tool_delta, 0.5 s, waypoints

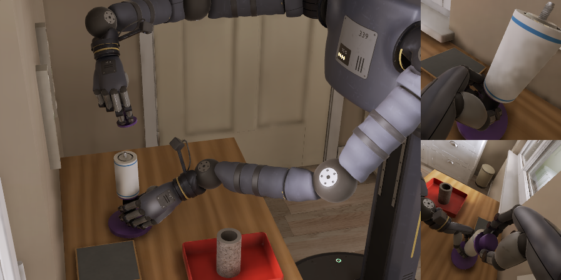R -194 781 1356, 16 99 -5, 11 -6 -99, 25, tips 14 26 124, 24 65 126, 6 67 125, -10 41 60, -22 40 55. L -200 1013 1308, -71 56 42, 52 1 86, 21, tips 16 -29 124, 22 -62 125, 5 -67 125, -13 -64 122, -27 -61 110. Base. Camera 1067, 0 53 85, 100 0 0

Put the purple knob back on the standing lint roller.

R495534507508489461485t500505499i500497499m500497499r500500499l500500500 L499501499500500500484t503464483i498520491m500516495r501507498l500502500 B500500500
